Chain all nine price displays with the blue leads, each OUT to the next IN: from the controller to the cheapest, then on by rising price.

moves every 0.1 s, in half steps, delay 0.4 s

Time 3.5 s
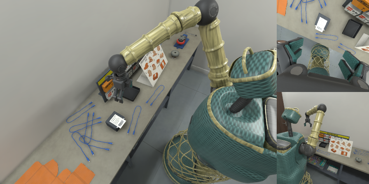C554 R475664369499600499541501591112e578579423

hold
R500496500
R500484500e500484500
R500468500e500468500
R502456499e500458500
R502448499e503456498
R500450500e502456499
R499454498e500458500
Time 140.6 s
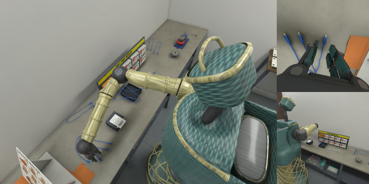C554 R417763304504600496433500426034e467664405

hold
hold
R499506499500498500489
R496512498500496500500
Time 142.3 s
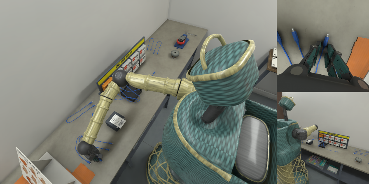C554 R415772304505600496438500422023e467670403

hold
R501494501
R501478501
R500452500500504500500e501472507
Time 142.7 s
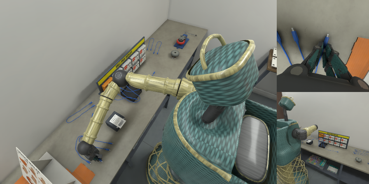C554 R415772304505600496438500421011e467670403

R499428501500508500500e503462513
R491402508500516500500
R482384513500524500500e507432517
R475376520500532500500e511436522
R470376524501536499500e513438521
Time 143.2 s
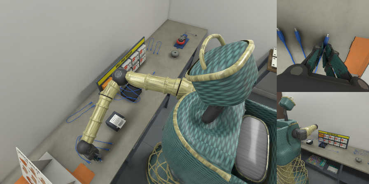C554 R415767305505600496437500422011e467667404

R464374529500540497500e513430515
R461380529499544499500e515434514
R460382530500548500500e515432508
R458382531500548500500e515432505
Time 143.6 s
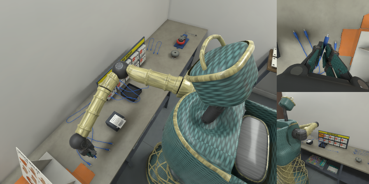C554 R412744307503600496425499434011e469654408

R458382534500550500500e515434502
R458384531501550501500e517438501
R460386530503550500500e516440494
R461384529501552499500e516436488
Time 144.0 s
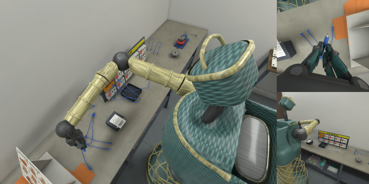C554 R404717313502600494408500461011e472639411

R466382525500552500500e518432484
R470380524500552500500e518432481
R476376521501550501500e517434477
R479374516501548501500e519434473
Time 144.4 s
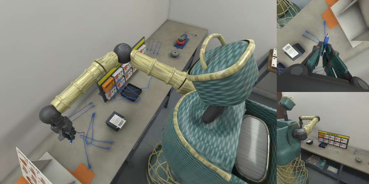C554 R395692321500600494400500498011e476625411

R485374510500546500500e519434467
R490372506501544499500e519436462
R494372505501542499500e520438459
R497378503501538501500e520442459
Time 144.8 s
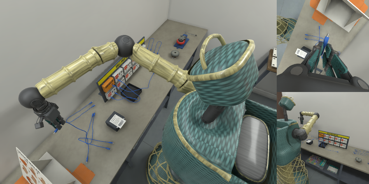C554 R388666326498600494407500536011e480611408

R500390500501530501500e517452461
R501406499500522500500e512462462
R499426499500516500500e508470466
R499442499500512500500e507478472
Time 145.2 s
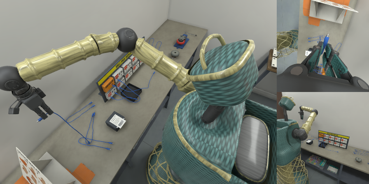C554 R386638328497600496424500565011e484597400

R500460500500508500500e504486480
R501476501
R500490500500502500500
hold
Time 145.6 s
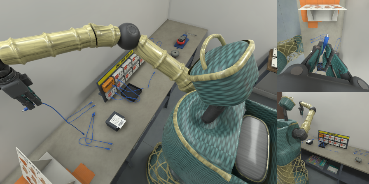C554 R386617328495600496437500578011e487588392

hold
hold
hold
hold
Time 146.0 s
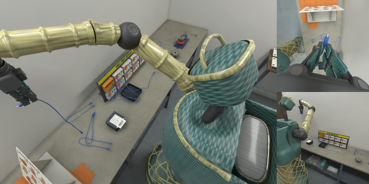C554 R386611328495600496440500580011e487586389

R504500507
R510500515
R518500529500502500500
R526500541
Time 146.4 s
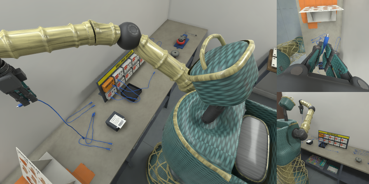C554 R386611328495600497440500580011e487586389

R535500557500504500500e530494567
R544502571500506500500e539496580
R553504587499506499500e550494589
R558504596500508497500e560494591
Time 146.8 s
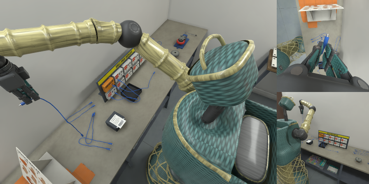C554 R388612331495600497441500581011e489585393

R561502599501508499500e562496592
R561502599501508499500e565500589
R561502599499510499500e567504585
R560504601499510499500e572506581
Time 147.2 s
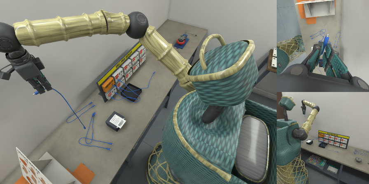C554 R397613346495600497444500583011e498584410

R560504601501510499500e572508575
R562504603501510499500e572508572
R562504600501512499500e574510568
R561504599501512499500e575514564
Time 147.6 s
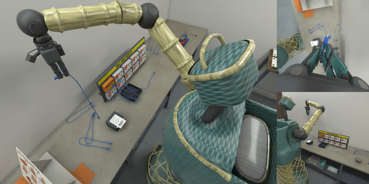C554 R410613367494600497449500586011e512584429

R561504599500512497500e574516557
R561502599499512499500e575516554
R561502599500512500500e576520553
R561504599501512499500e575522549
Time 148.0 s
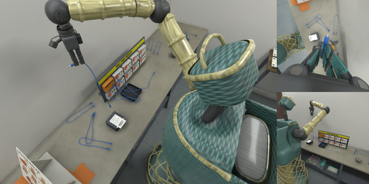C554 R423615389494600498456500590011e529586446

R561504599501514499500e575522543
R561504599501514499500e575522540
R561504599501514499500e574522536
R561502599501514499500e581504522
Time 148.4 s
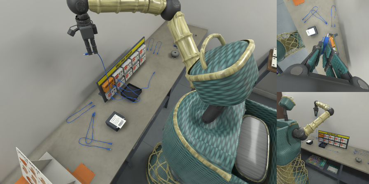C554 R437616410494600498464500593011e545590458

R561502599501514499500e581500516
R562502597500514500500e574514520
R561504599500514500500e568524523
R560504601501514499500e570508510
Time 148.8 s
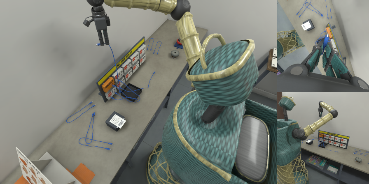C554 R450617432494600498474500597011e562595467

R561504599501514499500e568504507
R561502596501514499500e560516511
R561502596503514500500e561510505
R561504599501514499500e558506499
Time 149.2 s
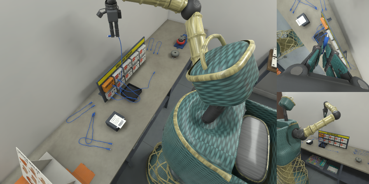C554 R463618453494600499485500599011e579598472

R561504599501514499500e549514504
R559506597501516499500e543526510
R558518596501516499500e545532511
R553528587503514500500e538534512
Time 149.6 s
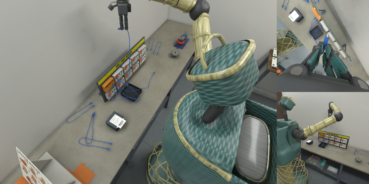C554 R476619475494600499495500600011e593600473

R532520552
R510504515501502499500
R498496494
R496496490
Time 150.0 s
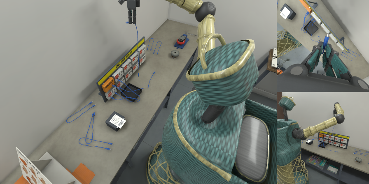C554 R490622497494600500506501600011e603605475

hold
R498496494
R499502501
R513532523500506500500
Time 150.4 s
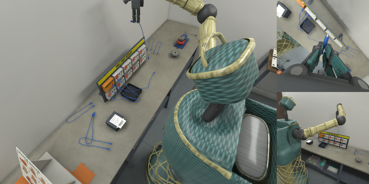C554 R494625504494600500510500600011e606607476

R528570547499512501500
R526598541499514501500
R514610519500512500500e530556516
R499612496503512500500e523550514
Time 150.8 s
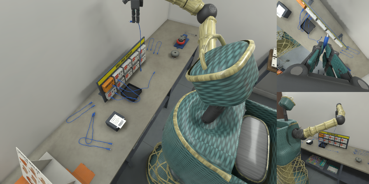C554 R494624503495600501509499600011e606607476

R488612481501514501500e521544511
R486610472500514500500e515540511
R488612471500514500500e512542511
R486610467500512500500e511538509
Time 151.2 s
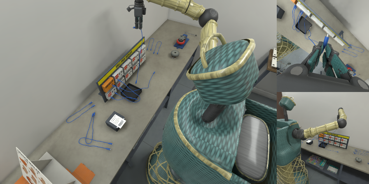C554 R499644511494600501519500598011e612617479

R484608461500512500500e507532507
R482604452501512501500e498526507
R481598445501512501500e493520507
R480592435499512501500e487514506
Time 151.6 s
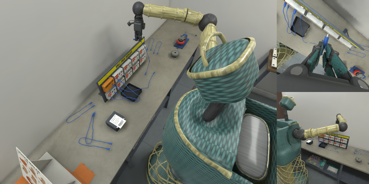C554 R496668507495600502529500596011e615625481

R479586425499510501500e481510506
R475574415499510501500e473504505
R470566406500510500500e460498506
R469568407500510500500e451494506
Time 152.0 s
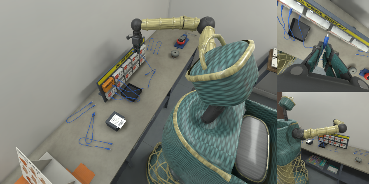C554 R492691497495600503537499593011e614630483

R468576416499510501500e446494505
R469586429499508501500e442502506
R468594440499508501500e433508506
R470598457501508501500e433514506
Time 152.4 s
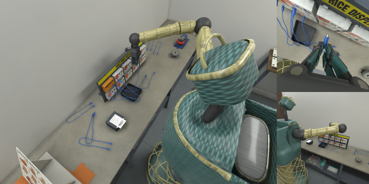C554 R487708479495600503544499590011e607631484

R472600471501506501500e435520505
R475596487499506501500e439526503
R479588497e453528504
R481576506500502503500e463526503
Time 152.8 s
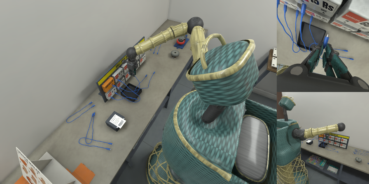C554 R481726464496600503551500586011e594631485

R485564508e470524502
R488550508e474520501
R490538506e476516500
R494526505e487512501
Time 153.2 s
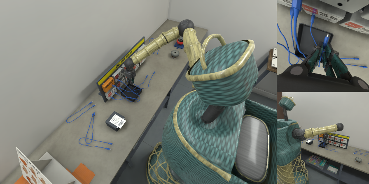C554 R475747460496600502554500584011e581636486

R497516503
R499508501
hold
hold
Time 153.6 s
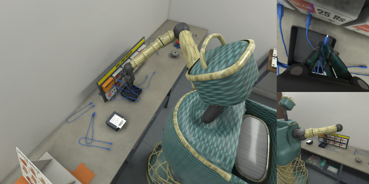C554 R472759461495600503555500584011e574640486

hold
hold
R489500502e493508498
R477504507e485508498
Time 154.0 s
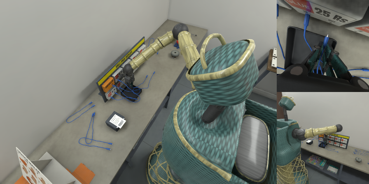C554 R472761462495600503555500584011e573641486

R477506510e475506496
R480502510e482500497
R488502508e492504499
R491502505
R493502504
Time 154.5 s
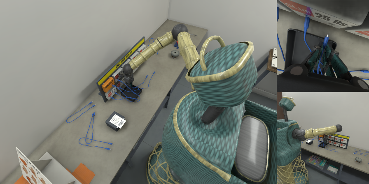C554 R470762463495600503554500584011e572642486

R493502504
R494502502
R494500502
R493500504
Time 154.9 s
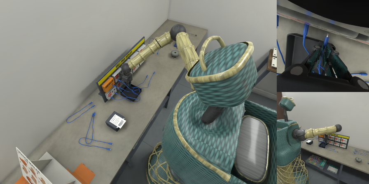C554 R467762465495600503555500584011e569643486

R490500504
hold
hold
hold
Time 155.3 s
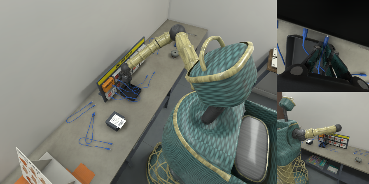C554 R465762465495600503555500584011e568643486

R493500504
R490498506
R485498508
R484498509
R482498510
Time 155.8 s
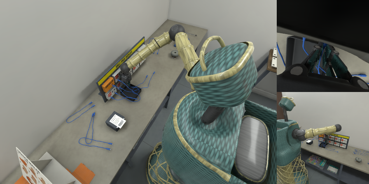C554 R465762466495600503555500584011e567643485

R481498512
hold
hold
hold
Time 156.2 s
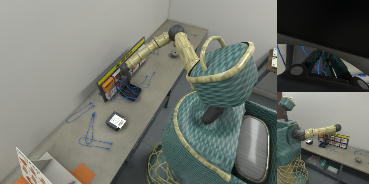C554 R464762466496600502555500584011e566643485

hold
hold
R493498504500500500500
R496500501501498501500
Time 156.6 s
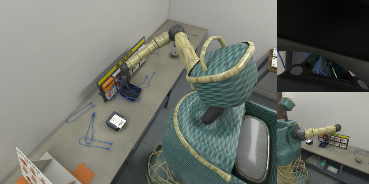C554 R463763467494600504555500584011e566643485

R493500504
R487500506
R485500510
R484500512500500500500
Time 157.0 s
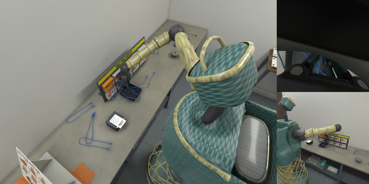C554 R463763467493600504555500584011e566642485

R484500509
hold
hold
R493498504e499510501
